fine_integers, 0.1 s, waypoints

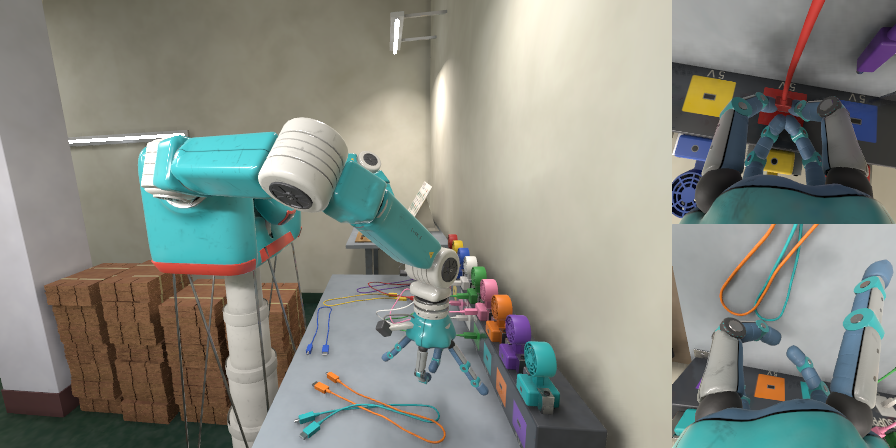R 494 -244 63, -1 1 -100, 39 92 0, 13, tips 0 -13 111, 90 0 114, 0 13 111, -92 0 112. L 564 322 49, 71 -4 -70, -57 56 -61, 6, tips 0 15 121, 18 0 122, 0 -4 116, -7 0 117. Base. Camera 466 -827 465, -22 96 -19, 97 22 -5
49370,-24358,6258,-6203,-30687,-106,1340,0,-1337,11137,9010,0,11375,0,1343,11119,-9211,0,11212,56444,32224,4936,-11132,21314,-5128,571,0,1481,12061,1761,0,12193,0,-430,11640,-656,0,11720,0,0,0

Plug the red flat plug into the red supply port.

49416,-24365,6087,-6248,-30692,-129,1341,0,-1280,11180,9371,0,11047,0,1368,11136,-9545,0,10902,56948,32296,5002,-11120,21240,-5134,0,0,-1263,9875,-2249,0,8571,0,2102,9100,2128,0,9022,-47,0,0
